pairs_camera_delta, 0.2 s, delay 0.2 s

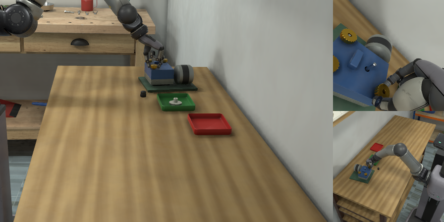R -45 -164 1793, -4 94 35, 100 7 -6, 10, tips 14 24 105, 13 56 105, 5 38 53, -8 35 48. Base. Camera 549, 4 -94 -34

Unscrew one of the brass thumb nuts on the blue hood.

position x=+0 y=+1 z=-1 rotation rx=+1.6 ry=-47.5 rz=-17.6 grip=-10 thumb thumb_x=-2 thumb_y=+10 thumb_z=-3 index index_x=+1 index_y=-8 index_z=-2 middle middle_x=+0 middle_y=+0 middle_z=+1 ring ring_x=+0 ring_y=+1 ring_z=+0 | base forward=+0 left=+0 turn_left=+0.0
